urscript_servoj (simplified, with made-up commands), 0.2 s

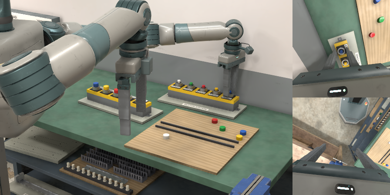R joints 113 39 -87 115 -66 98 -102, 495 -166 311, 0 0 -100, 0 100 0, 128. L joints 75 56 -63 50 74 -95 144, 663 657 81, 0 0 -100, -46 -89 0, 39. Torso joints 707. Base. Camera 807 -1221 820, -24 89 -38, 97 25 0
right: servoj([1.9791, 0.6858, -1.5246, 2.0147, -1.1535, 1.7042, -1.7767])
right: rq_move(0)
left: servoj([1.3133, 0.9723, -1.1030, 0.8762, 1.2996, -1.6654, 2.5147])
left: rq_move(177)
set_torso([0.707])
set_base([0.000, 0.000, 0.0000])

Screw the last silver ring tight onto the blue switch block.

left: servoj([1.3156, 0.9687, -1.1029, 0.8678, 1.2989, -1.6678, 2.5170])
left: rq_move(255)
set_base([0.000, 0.000, -0.0004])
